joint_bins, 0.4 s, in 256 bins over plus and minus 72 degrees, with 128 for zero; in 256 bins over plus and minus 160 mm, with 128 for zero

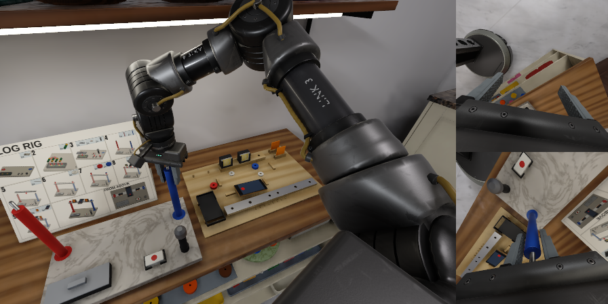R joints 120 18 -128 97 -59 25 -143, 552 -184 194, 0 0 -100, 77 64 0, 31. L joints 143 64 -131 136 -81 21 93, 354 411 234, 0 0 -100, 89 46 0, 110. Torso joints 677. Base. Head -38 38. Camera 118 -53 625, 61 -49 -62, -62 -78 0

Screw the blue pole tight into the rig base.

127 129 131 127 125 127 145 45 128 128 128 128 128 128 128 255 128 128 128 128 128 128
